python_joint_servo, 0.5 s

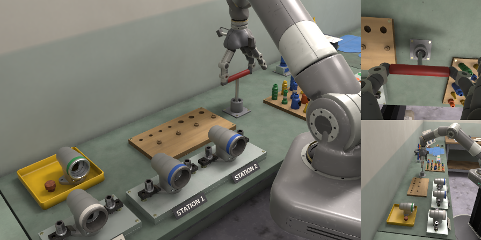R joints 32 48 -33 75 6 76 24, 469 -518 980, 0 0 -100, -40 -92 0, 113, tips 0 -72 176, 30 113 167, 0 64 178, -30 113 167. Torso joints 777. Camera 28 748 1567, 42 -76 -50, -89 -46 -5
arm.servo_j([0.554, 0.844, -0.583, 1.310, 0.099, 1.327, 0.425])
arm.gripper.move(0.113)
arm.move_thumb(0.000, -0.072, 0.176)
arm.move_index(0.030, 0.113, 0.167)
arm.move_middle(0.000, 0.064, 0.178)
arm.move_ring(-0.030, 0.113, 0.167)
torso.move(0.777)

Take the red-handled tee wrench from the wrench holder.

arm.servo_j([0.551, 0.809, -0.596, 1.280, 0.052, 1.401, 0.413])
arm.gripper.move(0.098)
arm.move_thumb(0.000, -0.041, 0.176)
arm.move_index(0.030, 0.100, 0.174)
arm.move_middle(0.000, 0.018, 0.172)
arm.move_ring(-0.030, 0.100, 0.175)
